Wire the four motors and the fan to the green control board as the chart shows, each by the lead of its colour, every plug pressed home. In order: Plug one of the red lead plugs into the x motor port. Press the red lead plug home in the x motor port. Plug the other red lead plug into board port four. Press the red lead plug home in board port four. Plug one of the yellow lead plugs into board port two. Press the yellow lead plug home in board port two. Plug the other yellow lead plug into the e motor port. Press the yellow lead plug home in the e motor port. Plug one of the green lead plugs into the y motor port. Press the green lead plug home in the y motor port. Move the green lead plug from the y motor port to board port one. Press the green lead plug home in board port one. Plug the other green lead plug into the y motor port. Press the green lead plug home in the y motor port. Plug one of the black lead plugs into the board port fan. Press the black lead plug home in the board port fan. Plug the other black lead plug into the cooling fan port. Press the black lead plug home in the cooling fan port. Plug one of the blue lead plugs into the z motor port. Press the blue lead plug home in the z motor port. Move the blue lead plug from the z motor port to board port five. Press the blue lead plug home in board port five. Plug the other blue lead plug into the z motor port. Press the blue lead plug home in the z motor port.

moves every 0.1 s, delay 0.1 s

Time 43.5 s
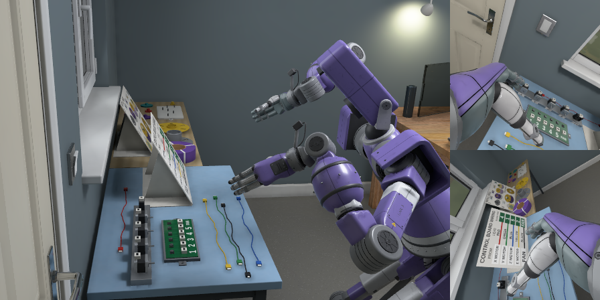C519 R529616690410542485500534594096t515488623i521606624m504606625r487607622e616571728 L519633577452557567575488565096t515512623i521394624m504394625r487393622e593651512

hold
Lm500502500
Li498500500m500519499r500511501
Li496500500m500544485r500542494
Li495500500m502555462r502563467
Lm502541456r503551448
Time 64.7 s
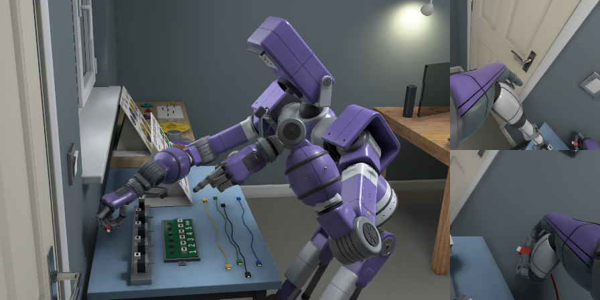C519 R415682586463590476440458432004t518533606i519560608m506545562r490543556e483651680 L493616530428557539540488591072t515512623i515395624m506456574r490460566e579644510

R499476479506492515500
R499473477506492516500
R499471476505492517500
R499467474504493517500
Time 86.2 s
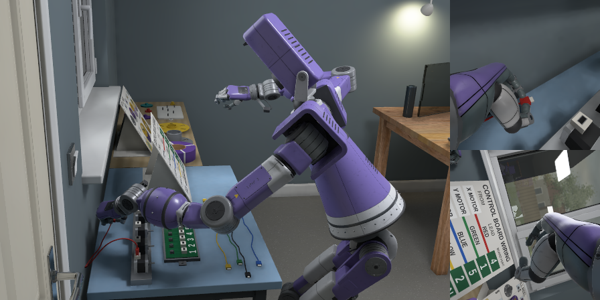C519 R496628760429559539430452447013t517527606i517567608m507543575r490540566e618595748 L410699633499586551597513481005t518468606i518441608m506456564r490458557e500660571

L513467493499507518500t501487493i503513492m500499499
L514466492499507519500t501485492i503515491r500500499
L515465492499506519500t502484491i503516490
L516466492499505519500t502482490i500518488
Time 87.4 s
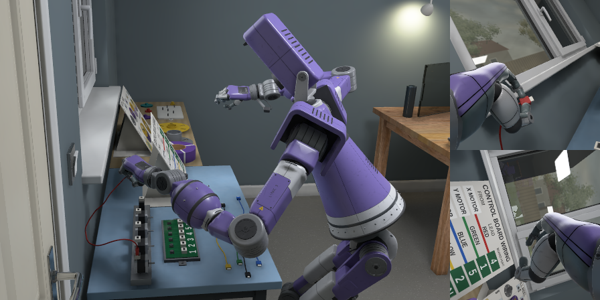C519 R496628760429559539430452447013t517527606i517567608m507543575r490540566e618595748 L426652621444565551553576462005t518467607i518441608m506455563r490457556e519660541

L518459490498503519500
L519460491498502519500
L520461492497502520500t502484491i504516489
L522463494496503519500t502483490i504517488
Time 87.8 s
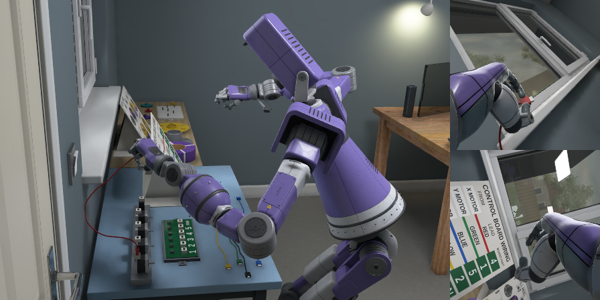C519 R496628760429559539430452447013t517527606i517567608m507543575r490540566e618595748 L432636617431551552532585459005t518467607i518441608m506455563r490457556e524655533

L524466496495503519500t502482490i504518488
L527472499495504518500t501484491i503516489
L532482505494506517500t501485492i503515490
L536493511492507516500t501487493i502513491
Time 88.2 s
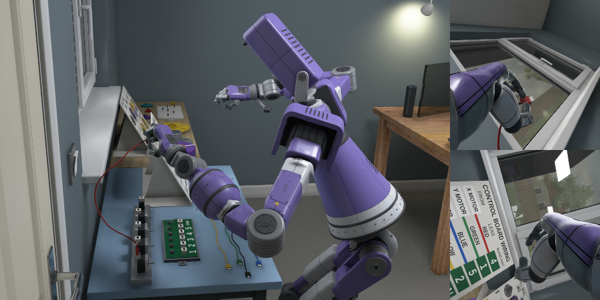C519 R496628760429559539430452447013t517527606i517567608m507543575r490540566e618595748 L443621615421531553503588452005t518467606i520441608m506455563r490457556e529650527

L540507516490508513500t501486492i501515490
L541519520490509510500t502484491i502516489
L538530521491508507500t502482490i503518488
L533537521491507504500
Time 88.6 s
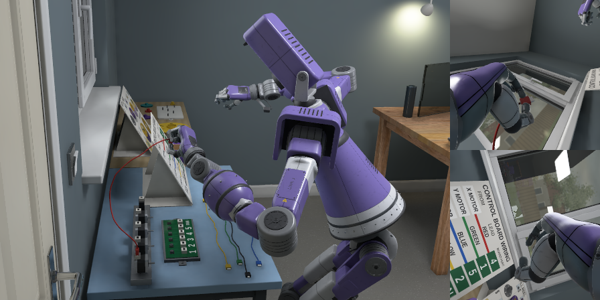C519 R496628760429559539430452447013t517527606i517567608m507543575r490540566e618595748 L460624622422524558481579442005t518467606i518441608m506455563r490457556e535646521

L528542520491505501500
L525546519490503500500
L521549517489500500500
L517550516487498500500
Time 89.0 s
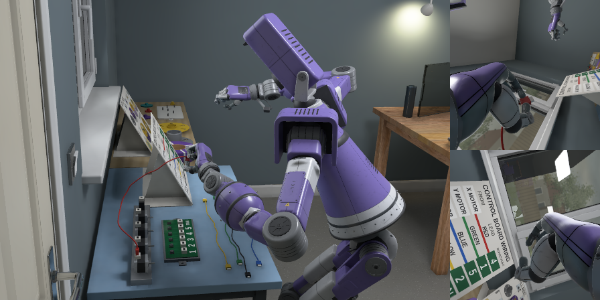C519 R496628760429559539430452447013t517527606i517567608m507543575r490540566e618595748 L472642629425530559476571433005t518467607i518441608m506455563r490457556e540649522

L511549514484495501500
L506547511482494501500
L501543507482493501500
L497538504482492501500
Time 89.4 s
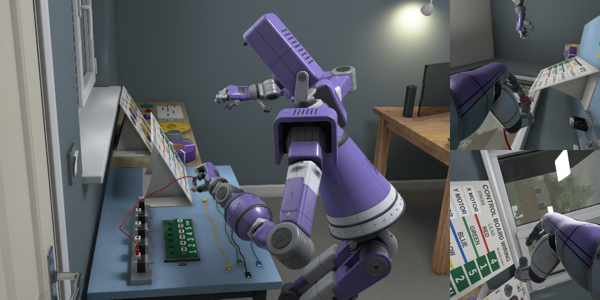C519 R496628760430559539430452447013t517527606i517567608m507543575r490540566e618595748 L476662634420539545480553418005t519467607i518441608m506455563r490457556e544658526

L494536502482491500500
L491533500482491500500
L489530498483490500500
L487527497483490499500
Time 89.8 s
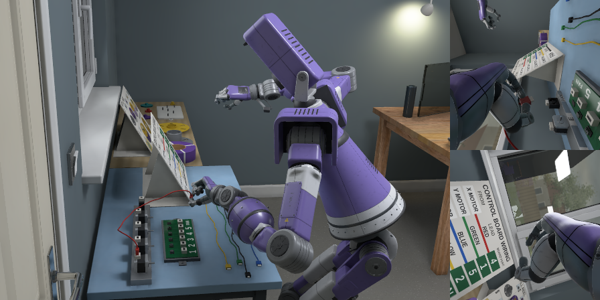C519 R496628760430559539430452447013t517527606i517567608m507543575r490540566e618595748 L474676634415546526489533406005t519467607i518441608m506455563r490457556e545666533

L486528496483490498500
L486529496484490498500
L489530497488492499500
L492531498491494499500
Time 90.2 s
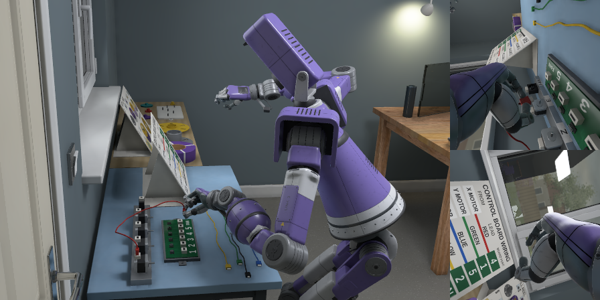C519 R496628760430559539430452447013t517527606i517567608m507543575r490540566e618595748 L467690631414550500504508400005t519467607i518441608m506455563r490457556e544673541

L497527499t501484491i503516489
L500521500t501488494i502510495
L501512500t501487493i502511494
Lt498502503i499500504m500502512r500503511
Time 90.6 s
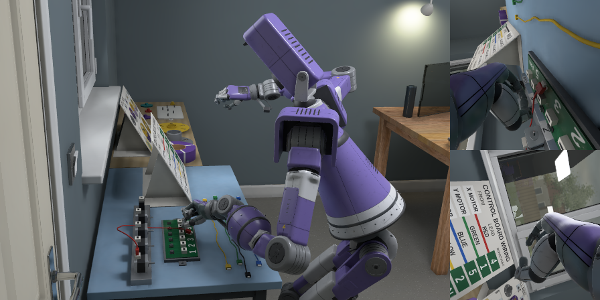C519 R496628760429559539430452447013t517527606i517567608m507543575r490540566e618595748 L466700631414550494508502400000t519459604i520449604m506455563r490457556e546677546

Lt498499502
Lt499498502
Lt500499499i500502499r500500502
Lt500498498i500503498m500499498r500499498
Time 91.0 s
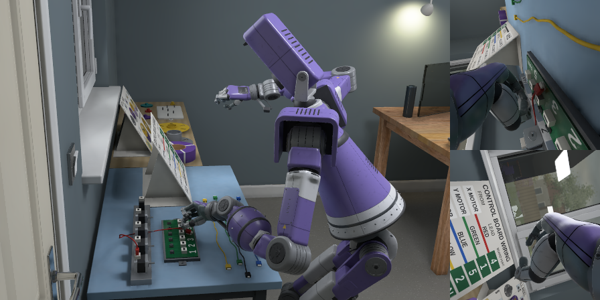C519 R496628760429559539430452447013t517527606i517567608m507543575r490540566e618595748 L466700631414550494508502400000t517460606i519448608m506457574r490460566e546677546

Lt500498498m500500498r500500497
L497493501501500497500t500499499i500501499m500500498r500500498
L492483503502500492500t500505500i499493500m500501500r500501500
L489478504501501488500t500511502i498486501m500500502r500500502
L490480504499502485500t500512501i498486501
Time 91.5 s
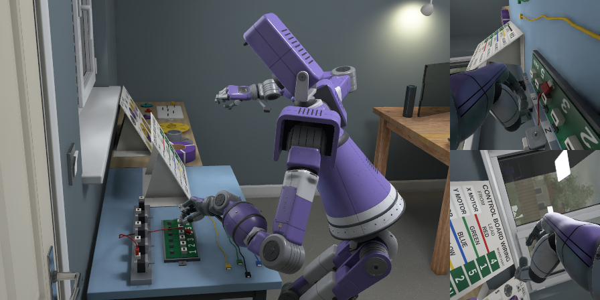C519 R496628760429559539430452447013t517527606i517567608m507543575r490540566e618595748 L464696632418556495508503400000t517462606i519445607m507457572r490460564e542675546

L492486503497504484500
L494491502496505483500r500500501
L496496501497504482500
L498500500499502482500
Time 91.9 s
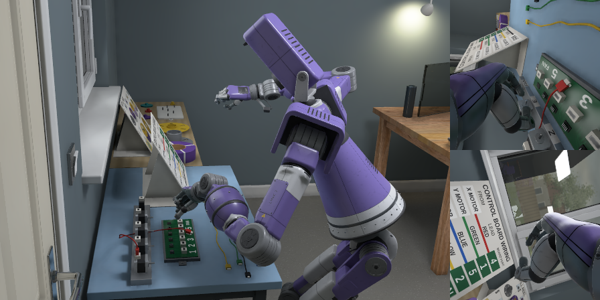C519 R496628760430559539430452447013t517527606i517567608m507543575r490540566e618595748 L462691633432573496503497400013t517473607i517433608m507457574r490460566e526669546

L499503499500501482500
L500504499501500482500
L501505500502498482500
L502507500502497482500
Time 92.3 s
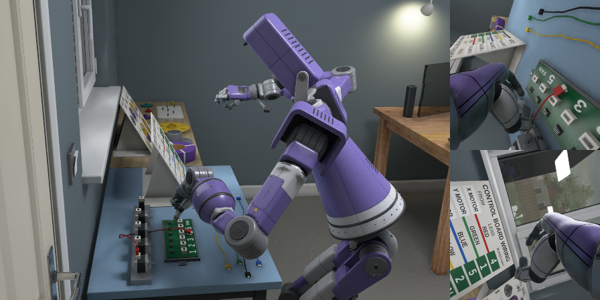C519 R496628760429559539430452447013t517527606i517567608m507543575r490540566e618595748 L462693633453588496501496400013t517473607i517433608m507457574r490460566e518665548

L502508499503496482500
L502508499503496482500
L503509498503496482500
L502509498503495483500
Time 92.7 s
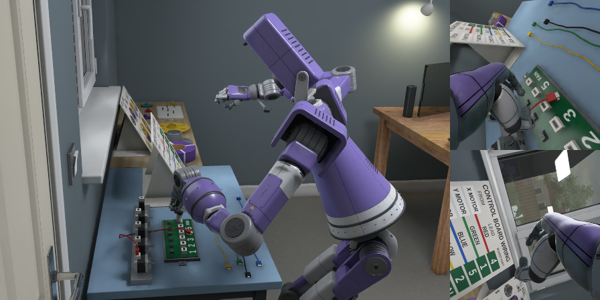C519 R496628760429559539430452447013t517527606i517567608m507543575r490540566e618595748 L464697633477597497505498400013t517473607i517433608m507457574r490460566e515664550

L502509498503495484500
L502509499503495485500
L503509499503495486500
L503508498503495487500
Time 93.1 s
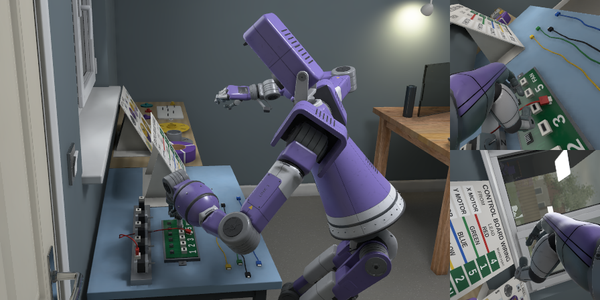C519 R496628760429559539430452447013t517527606i517567608m507543575r490540566e618595748 L466701632500600500512500401013t517473607i517433608m507457574r490460566e513665553

L502505498502497491500
hold
hold
L501501501500500500500
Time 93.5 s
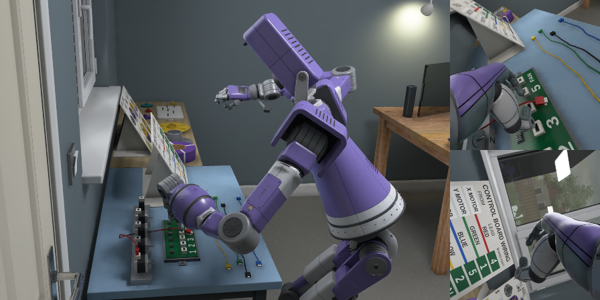C519 R496628760430559539430452447013t517527606i517567608m507543575r490540566e618595748 L467702631511599502516500401013t517473607i517433608m507457574r490460566e513665554

L508505503500500497500
L515510504500500495500
L514512503
L507512502
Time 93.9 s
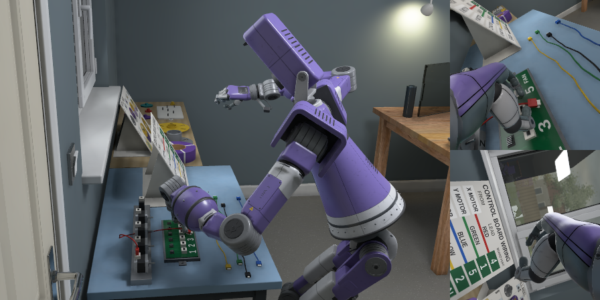C519 R496628760430559539430452447013t517527606i517567608m507543575r490540566e618595748 L470704632515599502516500401013t517473607i517433608m507457574r490460566e514666554

L503510501
L501508500
hold
hold
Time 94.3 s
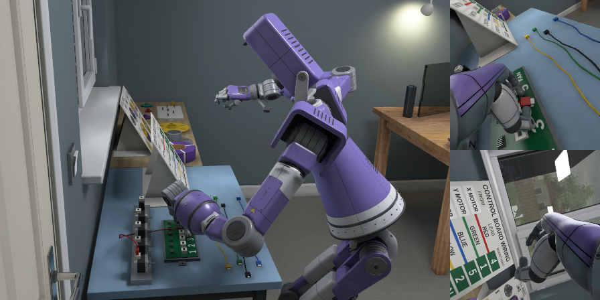C519 R496628760429559539430452447013t517527606i517567608m507543575r490540566e618595748 L472709633515599502516499401013t517473607i517433608m507457574r490460566e516668554

hold
L500500500t500495500i501505500
hold
Li501505500
Lt500498500i500505500
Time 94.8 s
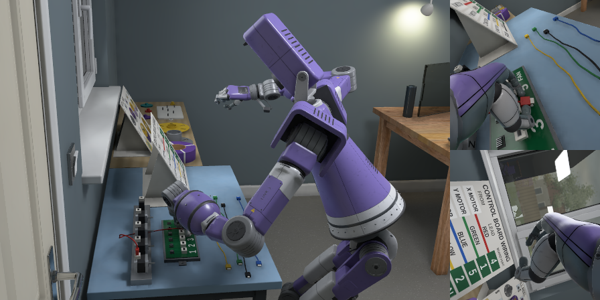C519 R496628760429559539430452447013t517527606i517567608m507543575r490540566e618595748 L472709633515599502516499401010t517471607i518436608m507457574r490460566e516668554

Li500505500
Lt500502499i500502499
Lt501498497i501504497m500500498r500499498
Lt501493496i502507495m500500497r500500497
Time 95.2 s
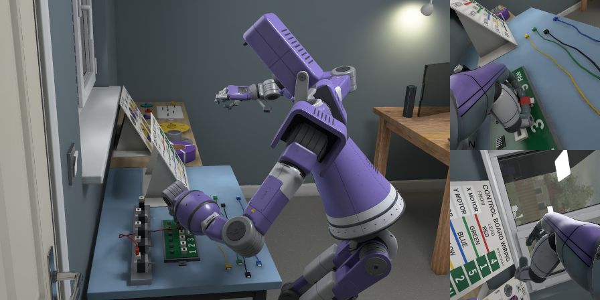C519 R496628760429559539430452447013t517527606i517567608m507543575r490540566e618595748 L472709633515599502516499401006t517469607i518440609m507457574r490460566e516668554

Lt501492496m500500497r500500497
Lt500491497i501509496m500500497r500500497
Lm500500497r500500497
Lm500500497r500500497
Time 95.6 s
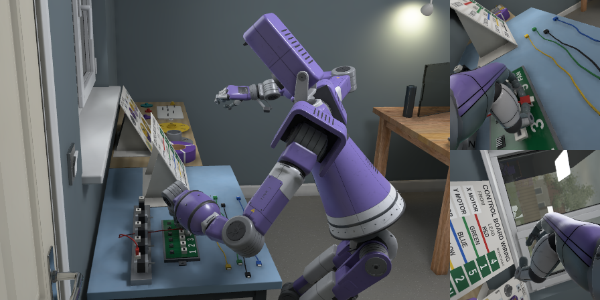C519 R496628760429559539430452447013t517527606i517567608m507543575r490540566e618595748 L472709633515599502516499401004t518467605i519441607m507457571r490460563e516668554

L500498500m500500497r500500497
L500496500
L500492500i502510495m500500497r500499497
L500489500
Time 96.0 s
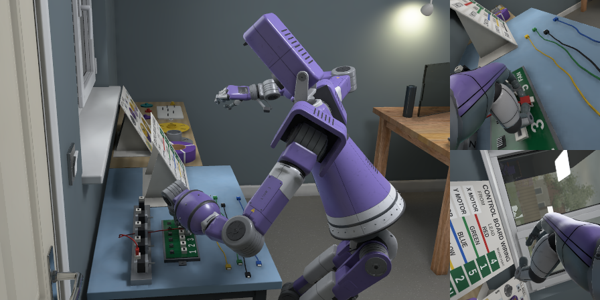C519 R496628760429559539430452447013t517527606i517567608m507543575r490540566e618595748 L472708633515599502516499401004t518467606i518441608m507456567r490460559e516667554

L500486500m500500497
L500483500m500499498r500499499
L500486500
hold
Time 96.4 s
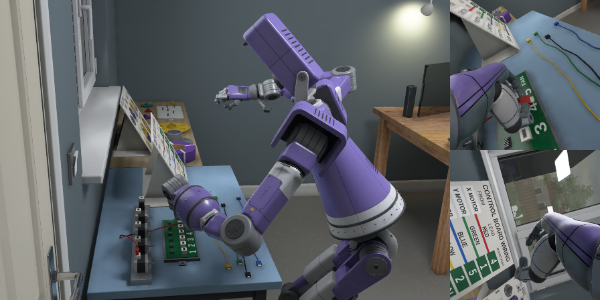C519 R496628760429559539430452447013t517527606i517567608m507543575r490540566e618595748 L472703633515599502516499401004t518467606i518441608m507456564r490458557e515666553

Lm500499499r499499499
hold
hold
L499497500500499507500t501487493i503514491m500500501r500500501
L497495499500498515500t501483491i504518488
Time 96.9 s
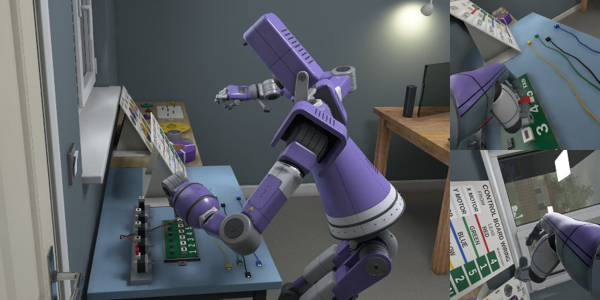C519 R496628760429559539430452447013t517527606i517567608m507543575r490540566e618595748 L472701633515599502516499401005t518467606i518441608m507455562r489457555e514666553

L498494498499498519500
L498495498499498519500t501482490i504520487
L498496499499498519500m500500499r500500499
L497496499499499519500t502482490
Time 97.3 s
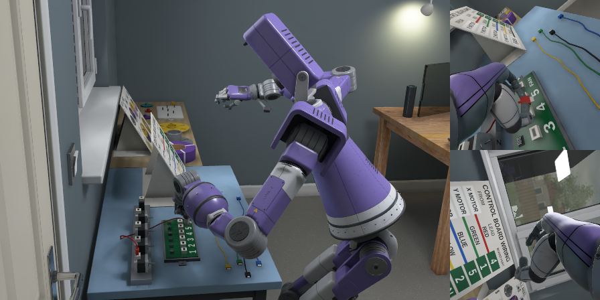C519 R496628760429559539430452447013t517527606i517567608m507543575r490540566e618595748 L470699632491600502518503402004t518467606i518441608m507455563r489457557e518666548

L498497499499499519500
L498498499499498519500
L498500499500498519500
L497501499500498519500
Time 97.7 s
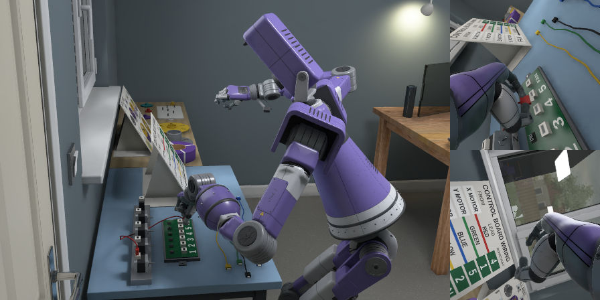C519 R496628760429559539430452447013t517527606i517567608m507543575r490540566e618595748 L468697632465594501519508402004t518467606i519442608m507455563r489457556e525667545

L498502499499498519500
L498503499499498519500
L498504499499499519500
L498505499499499520500
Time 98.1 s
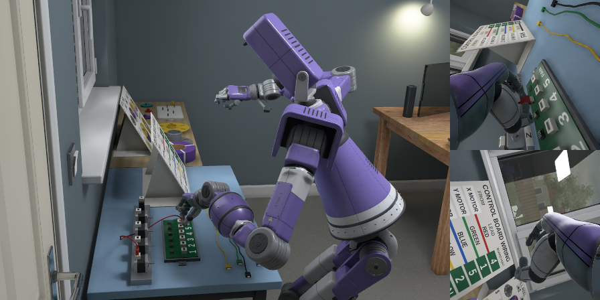C519 R496628760429559539430452447013t517527606i517567608m507543575r490540566e618595748 L466697631441581499519513403004t518467606i519442608m507455563r489457556e533671544

L499504499499498520500
L500504500499498520500
L501503500499498520500
L501502500499498518500
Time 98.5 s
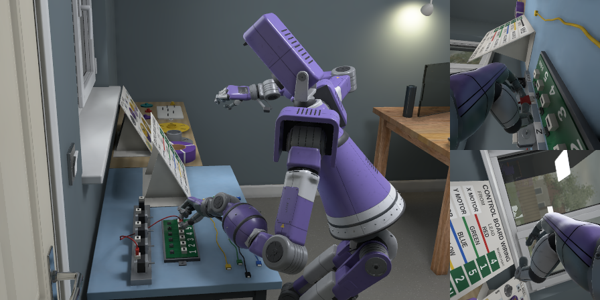C519 R496628760429559539430452447013t517527606i517567608m507543575r490540566e618595748 L465698631421562498517518403004t518467606i519442608m507455562r489457556e546676546

L501504500499498512500
L500507500
L500505500
hold
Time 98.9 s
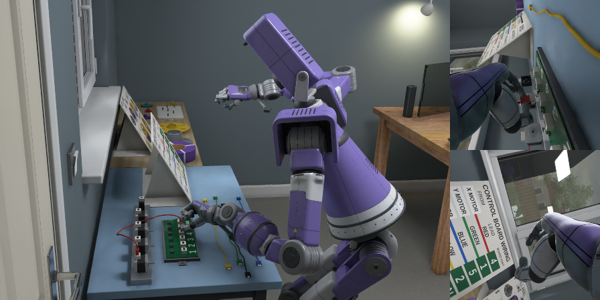C519 R496628760429559539430452447013t517527606i517567608m507543575r490540566e618595748 L465699631412547496515520403004t518467606i519442608m507455562r489457556e556680551

hold
hold
hold
L498502499498500498500
L496503499496499496500
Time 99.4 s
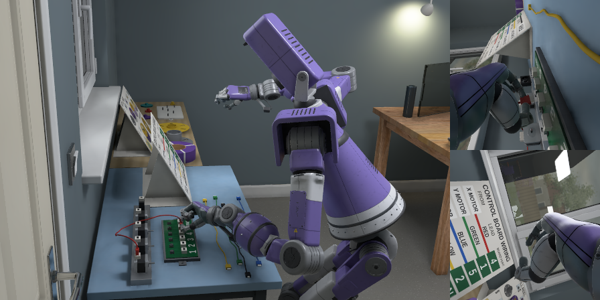C519 R496628760429559539430452447013t517527606i517567608m507543575r490540566e618595748 L465700631412547496515520403004t518467606i519442608m507455562r489457556e557681551

L497502499
L499501500
L500500500500500499500
hold
